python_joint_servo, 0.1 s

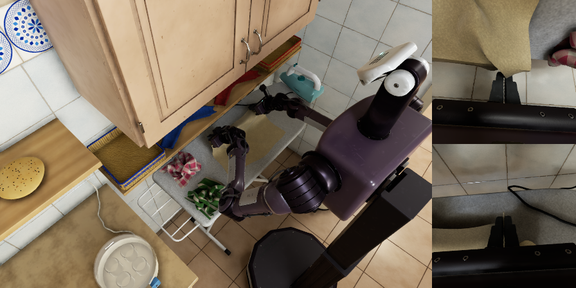R joints 11 8 -7 77 -11 -40 12, 654 -197 974, 71 11 -69, 15 -99 0, 3. L joints 30 18 -60 75 15 -56 55, 637 88 976, 72 11 -69, -15 99 0, 2. Torso joints 945. Base. Camera -73 606 2140, 46 -36 -81, -63 -78 -2
right.servo_j([0.194, 0.137, -0.130, 1.352, -0.185, -0.699, 0.206])
right.gripper.move(0.003)
left.servo_j([0.522, 0.313, -1.046, 1.302, 0.263, -0.970, 0.968])
left.gripper.move(0.002)
torso.move(0.945)
base.move(0.000, 0.000, 0.000)

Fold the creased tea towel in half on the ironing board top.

right.servo_j([0.134, 0.150, -0.116, 1.446, -0.196, -0.719, 0.216])
right.gripper.move(0.005)
left.servo_j([0.513, 0.357, -1.079, 1.392, 0.297, -1.018, 0.967])
left.gripper.move(0.000)
